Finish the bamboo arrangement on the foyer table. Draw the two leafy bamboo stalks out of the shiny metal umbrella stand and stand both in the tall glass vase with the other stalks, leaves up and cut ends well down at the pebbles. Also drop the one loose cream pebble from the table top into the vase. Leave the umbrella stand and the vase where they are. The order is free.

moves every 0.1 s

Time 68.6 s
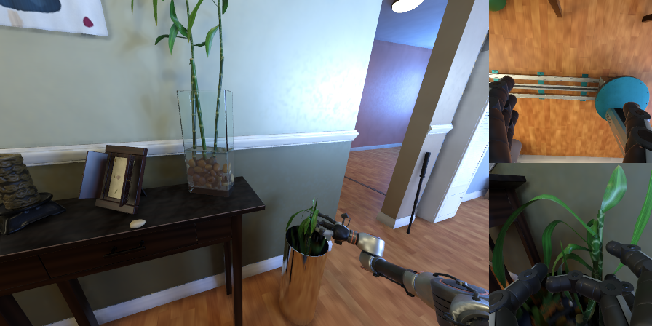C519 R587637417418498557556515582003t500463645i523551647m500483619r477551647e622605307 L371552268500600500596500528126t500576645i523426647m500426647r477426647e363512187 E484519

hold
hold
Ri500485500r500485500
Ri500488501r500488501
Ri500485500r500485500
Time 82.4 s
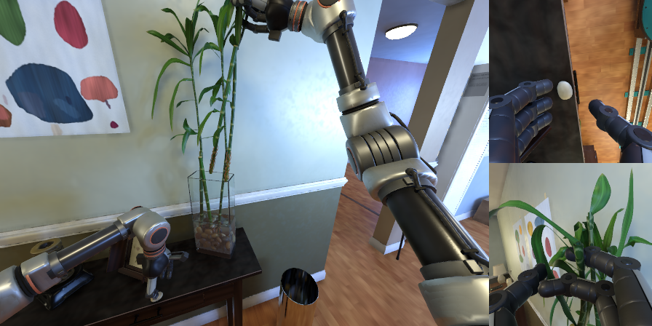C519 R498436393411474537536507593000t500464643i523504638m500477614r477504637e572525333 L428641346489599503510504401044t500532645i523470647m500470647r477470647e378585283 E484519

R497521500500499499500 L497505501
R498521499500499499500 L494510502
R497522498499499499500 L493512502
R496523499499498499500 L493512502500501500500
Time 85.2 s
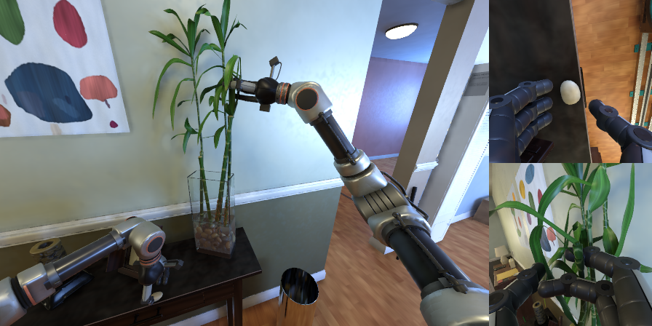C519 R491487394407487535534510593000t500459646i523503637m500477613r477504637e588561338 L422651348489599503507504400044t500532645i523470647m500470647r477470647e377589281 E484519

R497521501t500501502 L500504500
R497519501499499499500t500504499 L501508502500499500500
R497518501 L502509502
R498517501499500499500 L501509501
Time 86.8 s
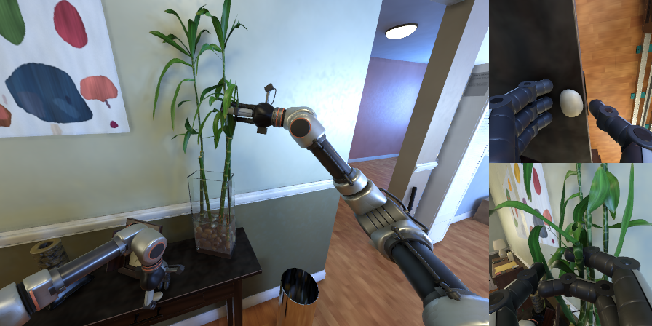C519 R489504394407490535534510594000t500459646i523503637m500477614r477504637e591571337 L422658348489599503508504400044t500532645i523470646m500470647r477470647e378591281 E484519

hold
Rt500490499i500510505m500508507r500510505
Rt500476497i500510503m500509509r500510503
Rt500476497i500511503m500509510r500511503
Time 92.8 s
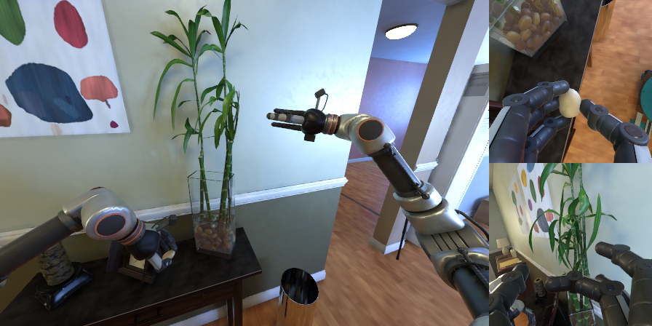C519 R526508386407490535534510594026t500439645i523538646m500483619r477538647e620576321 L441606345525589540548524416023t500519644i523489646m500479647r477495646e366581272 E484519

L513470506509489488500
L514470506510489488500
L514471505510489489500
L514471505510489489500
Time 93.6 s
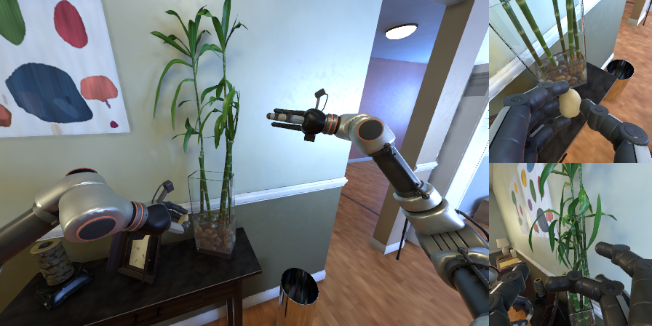C519 R526508386407490535534510594026t500439645i523538646m500483619r477538647e620576321 L453581350532563570580522444023t500519644i523489646m500479647r477495645e368579275 E484519

L515471506509489489500
L515472507510489489500
L515472509510489489500
L515473514510489489500
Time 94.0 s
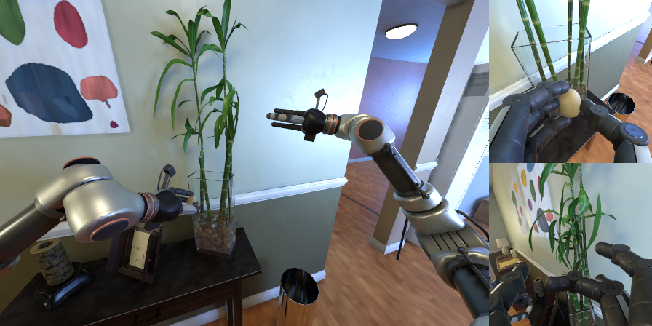C519 R525508386407490535534510594026t500439645i523538646m500483619r477538647e620576321 L461566354528545585592513463023t500519644i523489646m500479647r477495645e374578281 E484519

L517475522509490489500
L517478530508491491500
L516484537507492493500
L514490540505494495500e529503518
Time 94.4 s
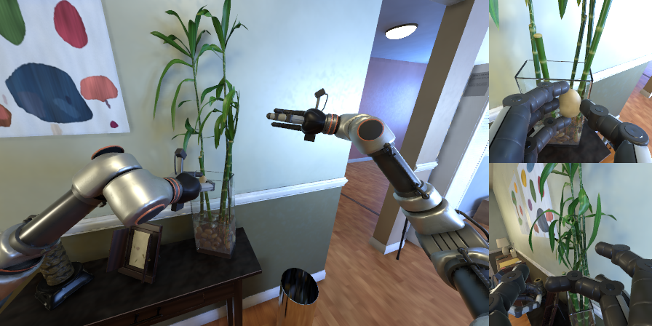C519 R525508386407490535534510594026t500439645i523538646m500483619r477538647e620576321 L468556368521531593597503478023t500519644i523489646m500479647r477495645e385576290 E484519

L512494540503497497500
L510498540502498498500
L508501539t500490497m500510497
L507503535501500500500
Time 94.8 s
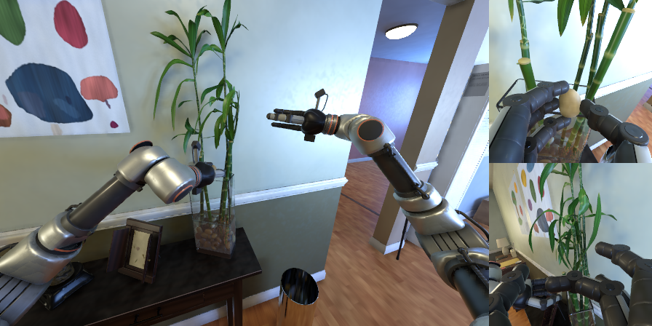C519 R525508386407490535534510594026t500439645i523538646m500483619r477538647e620576321 L473554385518528594598500481023t500519644i523489646m500479647r477495645e396576296 E484519

L505503528
L503502518
hold
hold
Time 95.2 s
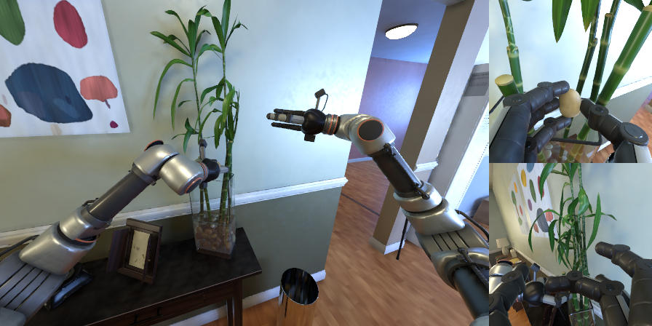C519 R526508386407490535534510594026t500439645i523538646m500483619r477538647e620576321 L474555394518527595598500481023t500520644i523489646m500480647r477495645e400575298 E484519

hold
hold
Lt500492498i500504499m500507498r500501500
Lt500497499i500501499m500503499r500501500
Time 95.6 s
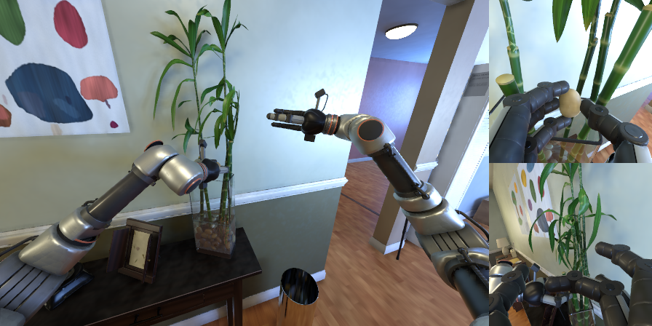C519 R526508386407490535534510594026t500439645i523538646m500483619r477538647e620576321 L474555394518527595598500481023t500520645i523489647m500479647r477495646e400576298 E484519

Lt500501500i500499500m500499500r500499500
Lt500501500i500499500r500498500
Lt500502500i500498500m500498500r500497500
Lt500502500i500498500m500498500r500497500
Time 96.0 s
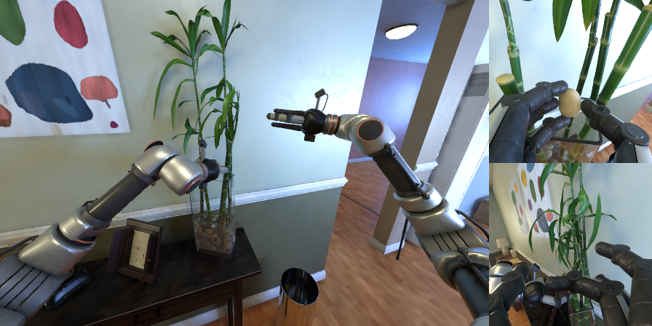C519 R526508386407490535534510594026t500439645i523538646m500483619r477538647e620576321 L474555394518527595598500481026t500521645i523488647m500478647r477494645e400576298 E484519

Lt500506500i500492500m500494500r500491501
Lt500510500i500484500m500491500r500481501
Lt500508500i500486500m500493500r500482501
Lt500504500m500497500r500485500
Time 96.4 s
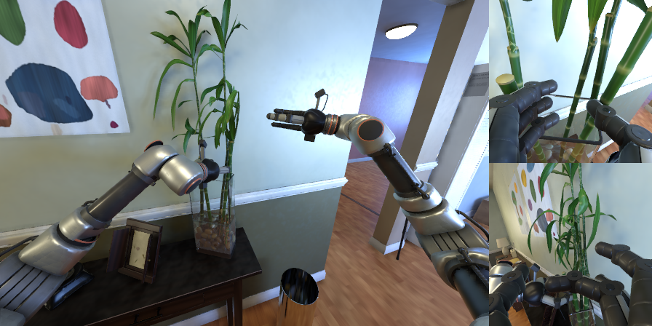C519 R526508386407490535534510594026t500439645i523538646m500483619r477538647e620576321 L474555394518527595598500481042t500530645i523474647m500470647r477477647e400576298 E484519

Lm500502500
Li500499500
Lm500502500
hold
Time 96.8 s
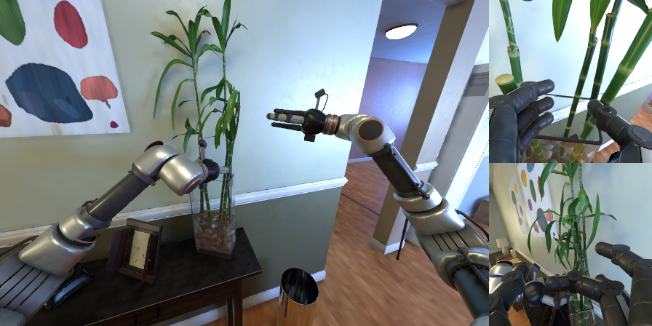C519 R526508386407490535534510594026t500439645i523538646m500483619r477538647e620576321 L474555394518527595598500481041t500530645i523472647m500472647r477472646e400576298 E484519

hold
L497500488
L495500474
L492500462
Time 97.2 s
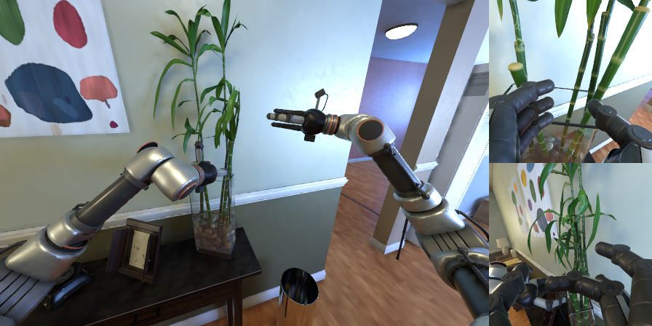C519 R526508386407489535534510594026t500439645i523538646m500483619r477538647e620576321 L473555386518527595598500481041t500530645i523472647m500472647r477472646e397576296 E484519

L491500455
L491500454
L492500457
L493500466
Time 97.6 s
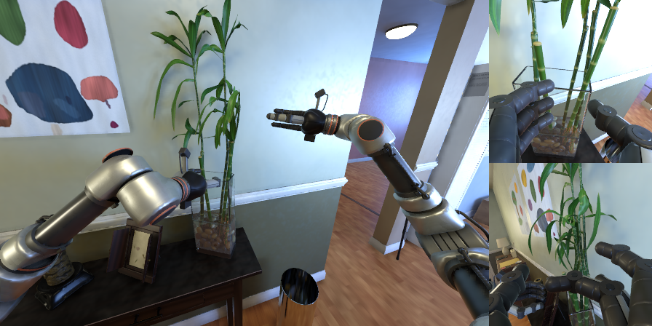C519 R526508386407489535534510594026t500439645i523538646m500483619r477538647e620576321 L469555366518526595598500481041t500530645i523472647m500472647r477472646e388578291 E484519

L495500477
L498500488e497503498
hold
hold
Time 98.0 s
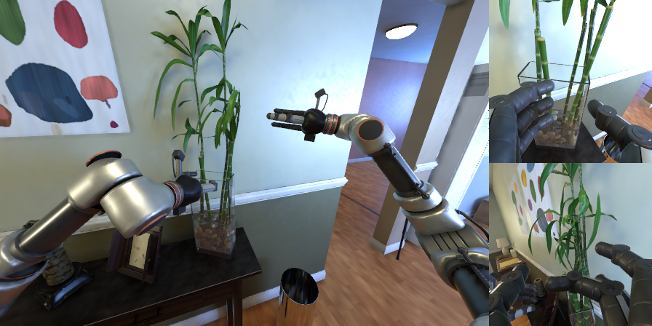C519 R526508386407490535534510594026t500439645i523538646m500483619r477538647e620576321 L468555362518527595598500481041t500530645i523472647m500472647r477472646e385579290 E484519

hold
hold
hold
hold
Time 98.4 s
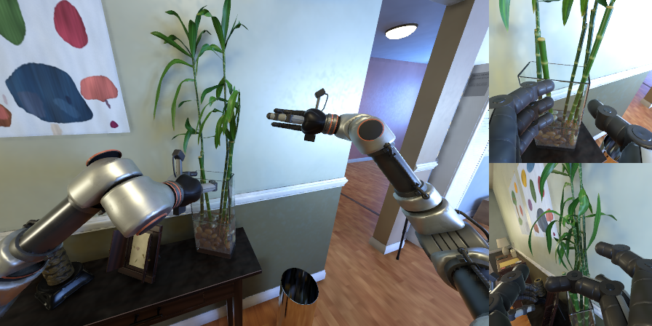C519 R526508386407490535534510594026t500439645i523538646m500483619r477538647e620576321 L468555362518527595598500481041t500530645i523472647m500472647r477472646e385578290 E484519

hold
hold
hold
hold
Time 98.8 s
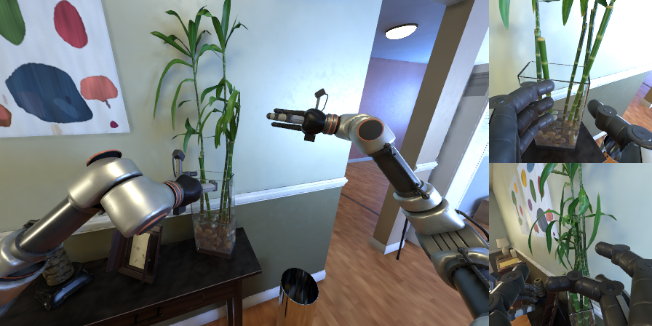C519 R526508386407490535534510594026t500439645i523538646m500483619r477538647e620576321 L468555362518527595598500481041t500530645i523472647m500472647r477472646e385578290 E484519

hold
hold
hold
hold
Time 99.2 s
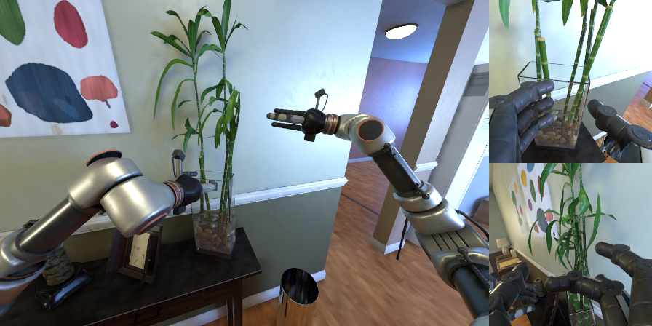C519 R526508386407490535534510594026t500439645i523538646m500483619r477538647e620576321 L468555362518527595598500481041t500530645i523472647m500472647r477472646e385578290 E484519

done
